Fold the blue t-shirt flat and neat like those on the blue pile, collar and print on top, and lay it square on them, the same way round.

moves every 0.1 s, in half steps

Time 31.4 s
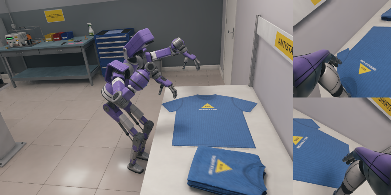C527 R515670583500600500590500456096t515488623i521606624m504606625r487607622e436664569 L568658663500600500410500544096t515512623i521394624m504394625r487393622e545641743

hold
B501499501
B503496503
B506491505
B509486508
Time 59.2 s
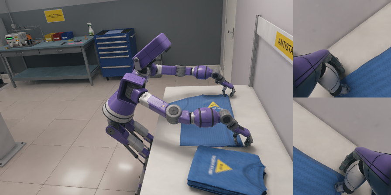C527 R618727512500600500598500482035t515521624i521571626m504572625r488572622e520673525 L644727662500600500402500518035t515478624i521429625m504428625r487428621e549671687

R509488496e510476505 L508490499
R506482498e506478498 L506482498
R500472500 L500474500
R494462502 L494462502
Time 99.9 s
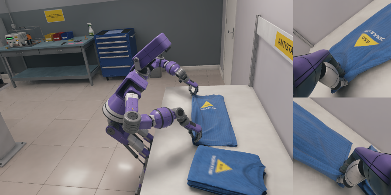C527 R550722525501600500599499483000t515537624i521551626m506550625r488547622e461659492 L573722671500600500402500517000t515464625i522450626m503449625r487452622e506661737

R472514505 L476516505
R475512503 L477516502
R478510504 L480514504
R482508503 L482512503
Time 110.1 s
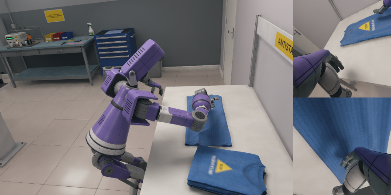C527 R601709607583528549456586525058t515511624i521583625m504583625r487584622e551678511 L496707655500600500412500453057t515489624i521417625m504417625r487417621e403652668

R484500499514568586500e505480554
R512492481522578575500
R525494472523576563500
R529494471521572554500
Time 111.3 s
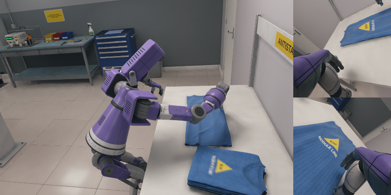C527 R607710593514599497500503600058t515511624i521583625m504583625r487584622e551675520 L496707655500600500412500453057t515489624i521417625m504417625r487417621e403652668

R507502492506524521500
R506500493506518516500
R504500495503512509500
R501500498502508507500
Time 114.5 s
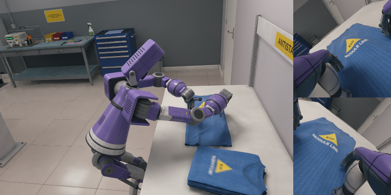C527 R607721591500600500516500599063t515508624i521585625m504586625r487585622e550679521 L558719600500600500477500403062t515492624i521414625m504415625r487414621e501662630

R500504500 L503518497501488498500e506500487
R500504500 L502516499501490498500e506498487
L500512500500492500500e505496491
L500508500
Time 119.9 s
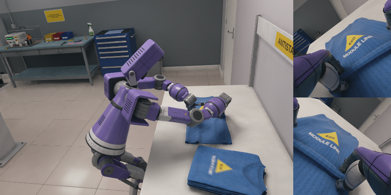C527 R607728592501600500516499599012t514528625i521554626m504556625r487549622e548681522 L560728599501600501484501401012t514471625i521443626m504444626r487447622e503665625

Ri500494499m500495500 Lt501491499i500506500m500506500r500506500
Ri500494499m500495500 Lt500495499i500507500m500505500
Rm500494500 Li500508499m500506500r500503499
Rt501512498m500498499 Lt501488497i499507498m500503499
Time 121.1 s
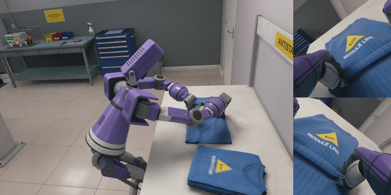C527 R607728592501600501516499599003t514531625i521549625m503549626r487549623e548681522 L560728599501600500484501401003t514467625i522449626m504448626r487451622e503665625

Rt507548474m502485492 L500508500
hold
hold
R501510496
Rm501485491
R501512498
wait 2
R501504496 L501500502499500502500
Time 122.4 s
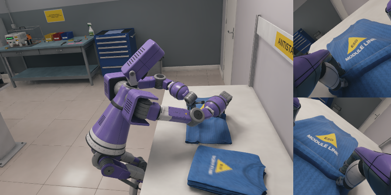C527 R607725591500600499516501599003t515531625i521549625m504549626r487549623e549680521 L560724599499600500484500401003t515467625i522449626m505448626r487451622e503663626

R500464500t507549474 L500464500e503468503
R500460500 L500460500e506452500
R500456500 L500458500e504450501
R500454500 L500456500e501454502
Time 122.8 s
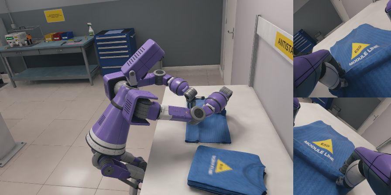C527 R607716591500600499516501599002t515532625i522549625m504549626r487548622e550677521 L560715599500600500484500401003t515467625i522449626m505448626r487451622e504654626

R500456500 L499454502e499456504
R500456500 L500456500e501458498
R500456500 L502456501e499456498
R500460500 L500460500e499464498
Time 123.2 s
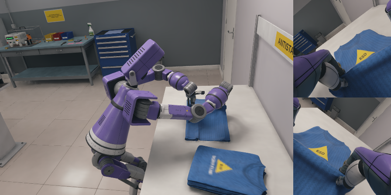C527 R607706591500600499516501599002t515532625i522549625m504549626r487548622e552673520 L560705599500600500484500401003t515467625i522449626m505448626r487451622e504645626

R500462500 L500462500e497460497
R500466500 L500466500e497460495
R500472500 L500470500e495470496
R500476500 L500476500
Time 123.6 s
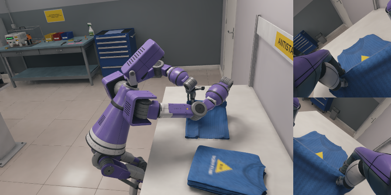C527 R607698591500600499516501599002t515532625i522549625m504549626r487548622e553669521 L560698599500600500484500401003t515467625i522449626m505448626r487451622e503637626

R500482500 L500484500
R500490500 L502490501
L500496500
hold
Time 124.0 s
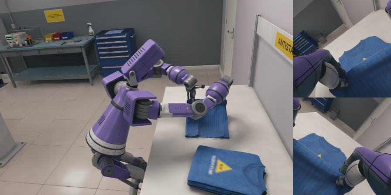C527 R607696591499600499516501599002t515532625i522549625m504549626r487548622e553668521 L560695599499600500484500401003t515467625i522449626m505448626r487451622e503636626

R500500500
hold
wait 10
R499490502502500499500 L500494500
R499482504504500499500 L500488500502502499500
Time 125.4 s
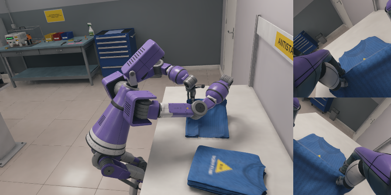C527 R607695591500600500516500599002t515532625i522549625m504549626r487548622e553668521 L560694599500600500484500401003t515467625i522449626m505448626r487451622e503635626

R499480502504500499500 L500482500
R500478500504500499500 L498480499502500499500e498474491
R500476500504500499500 L500478500e497470491
R498476499504500499500 L501476498502500501500e497474491
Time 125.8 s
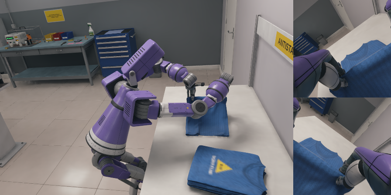C527 R607690592500600504516496599002t515532625i522549625m504549626r487548622e553666520 L560690599500600502484502401003t515467625i522449626m505448626r487451622e502631625

R499474498504502499500 L501474498504500501500
R501470498506502500500 L500470500504500499500
R501472498506500500500 L498470499504500499500e494474492
R500468500507500498500 L500468500504500499500e493470489
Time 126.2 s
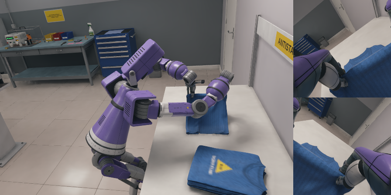C527 R607683592501600508516492598002t515532625i522549625m504549626r487548622e554665519 L560683599501600505484505402003t515467625i522449626m505448626r487451622e501626623

R500464500507500498500 L500464500504500499500
R501464498509500498500 L500464500504500499500
R501464498509500498500 L501464498506500500500e497492495
R501462498509500498500 L501462498506500500500e502498494
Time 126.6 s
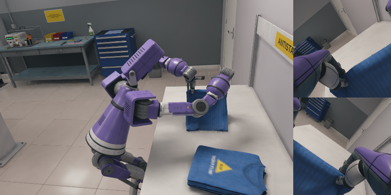C527 R607675592503599514516485598002t515532625i522550625m504549626r487548622e554663518 L560675599501600509484509402003t515467625i522449626m505448626r487451622e500622621

R498460499509500498500 L499460498506500500500e500494494
R498458499511500499500 L499458498507500498500e497484489
R499458498511500499500 L501458498509500498500
R501456498511500499500 L500456500509500498500
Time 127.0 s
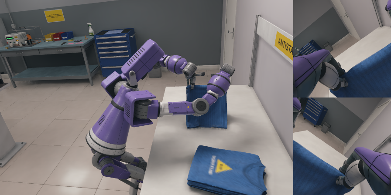C527 R607666592504597522516478596002t515532625i522550626m504549626r487548622e555661517 L560666599502599515484515402003t515467625i522448626m505448626r487451622e500619619

R501456498513500498500 L500456500509500498500
R499456498513500498500 L500456500509500498500e493472481
R499454496513500498500 L501452498511500499500e490468476
R499452496515502498500 L499452498511502499500e485466479
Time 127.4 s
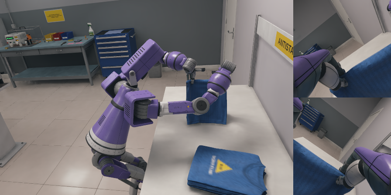C527 R607656591505595532516468593002t515532625i522550626m504549626r487548622e555659516 L560656599503598522484522404003t515466625i522448626m505448626r487450622e498613615

R499454496515502498500 L498454499511502497500e485468479
R499452498516502496500 L500452500511502497500e485470479
R499454496516504496500 L500456500511504497500e487472481
R499458496516504496500 L501458502513504498500e486474483
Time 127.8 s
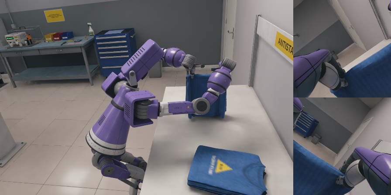C527 R607645591508590543517457588002t515532625i522550626m504549626r487549623e555658514 L560646600506595530482531407003t515466625i522448626m505448627r487450623e495607610

R497462495513506498500 L501460504513506498500
R497466495513508500500 L500464506513508498500
R496466493511512497500 L500466513514512496500
R496470493509516497500 L503470518514516496500e488496526
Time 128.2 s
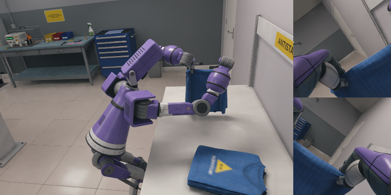C527 R606638590514586550523449583002t515532625i522550626m504549626r487549623e555659511 L560638602511591539476541412003t515466625i522448626m505448627r487450623e492602609

R493470489509520497500 L503472524511520497500e490502541
R492474491509524498500 L503474526511524497500e484498545
R490476493507524498500 L504476528512524495500e479494544
R490478493507522498500e499502477 L507478527510524495500e477494541
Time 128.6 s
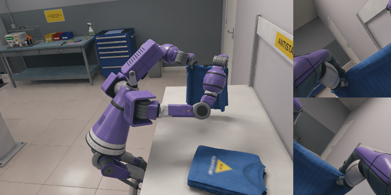C527 R604632588524582551535443574002t514532625i522550626m504550626r487549623e555661507 L562632608521587544462549421003t516466625i522448626m505447627r487450623e489602619

R489480495507522496500 L507478527510522495500e479498542
R490480497506522495500 L507482525510520495500
R490482499505520497500 L507484527508520494500
R490482499505520497500 L506482529506520493500
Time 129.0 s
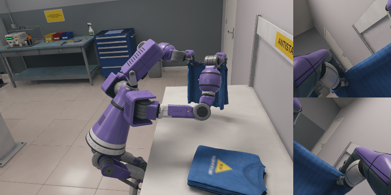C527 R603627587534579550545439565002t514533625i522550626m504550626r487549623e555661503 L564628614531583546453555431003t516466625i522448626m505447627r487450623e484601628

R489484501505520497500 L509484528506520495500
R487486502505520497500 L509486528506520495500
R488488505503520497500 L509488528506520495500e479514544
R488490505501518496500 L509490528506520495500e484526547
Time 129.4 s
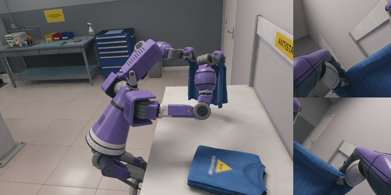C527 R600624587544577546553436556002t513533625i522550626m504550626r487549623e555660504 L566624620541580544445560442003t517465625i522448626m505447627r487450623e479603637

R488492507501518498500 L511494526504518495500e485528544
R489492507500518500500 L512494524503518497500e484526539
R490494505500516500500r502492496 L510494524503516497500e485524535
R490496505500514500500 L508496523501516496500e486524533
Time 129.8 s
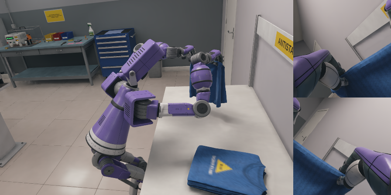C527 R598623588550576541560436548002t513533625i522550626m504550626r487548622e555659507 L569623626549578540439563451003t517465625i522448626m505447627r487451622e476609645

R489496507500514500500 L508496521501514498500e487524530
R489496507500514500500 L509496519501514498500e488524526
R491496508500514500500 L509498519501514498500e488526526
R491498508500512500500 L508498517501512496500e491524522
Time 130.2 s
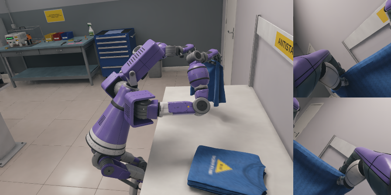C527 R597622590554577535564436541002t513533625i522550626m504550626r487547622e555657511 L571622630553577535435563458003t517465625i522448626m505447627r487451622e473614651

R492498506500510500500 L506498516503510497500
R494498505500510500500 L506498514502510499500
R494498505498510499500 L507500512500510500500
R494498507500508500500 L505500512498508499500
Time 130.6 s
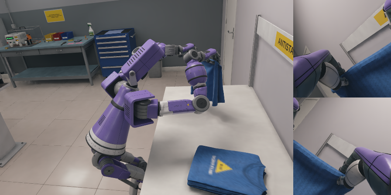C527 R595622591556576531567436537002t513532625i522550626m504550626r487547622e555656514 L572622633556577531433564463003t518465625i522447626m505447627r487451622e471617655

R496500505500504500500
hold
hold
hold
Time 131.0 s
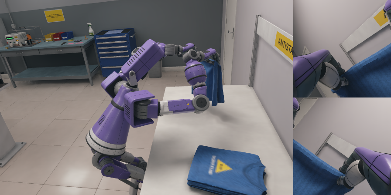C527 R595622591557577531567436536002t513533625i522550626m504550626r487547622e555655516 L572622633557577530433564464003t518465625i522447626m505447627r487451622e470618656

L500500500
hold
hold
hold
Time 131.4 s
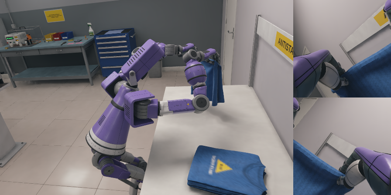C527 R595622591557577531567436536002t513533625i522550626m504550626r487547622e555655515 L573622633557577530433564464003t518465625i522447626m505447627r487451622e470618656

hold
hold
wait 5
B500500499
B499499494
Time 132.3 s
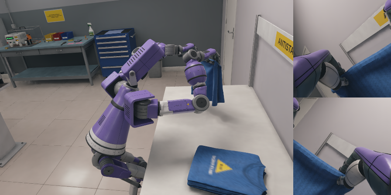C527 R595622591557577530568436536002t513533625i522550626m504550626r487547622e555655515 L573622633557577530433564464003t518465625i522447626m505447627r487451622e470618656

B499498484
B498496473
B497495462
B496495453
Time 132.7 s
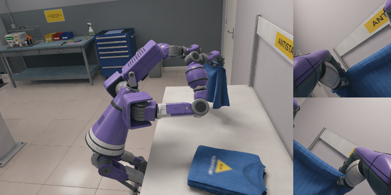C527 R599622574559577525571436529002t513533625i522550626m504550626r487547622e553655505 L581622618559577525429564470003t518465625i522447626m505447627r487451622e478618651

B496494445
R498500500 B496493438
B495492432
B494492427
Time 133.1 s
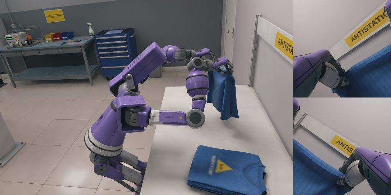C527 R601622538563577513575436515002t512532625i522550626m504550626r487547622e543655480 L592623585563577513425564485003t518465625i522447626m505448627r487451622e497618638

B494491424
B494491422
B494491421
B494491423
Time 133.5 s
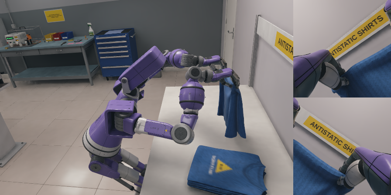C527 R594622494564577498576436497002t512532625i522550626m504550626r487547622e524655452 L596622542564577497423564503002t519465625i522447626m505448627r487452622e517618616

B494492426
B494492428
B495493435
Rt509548474 B495493441
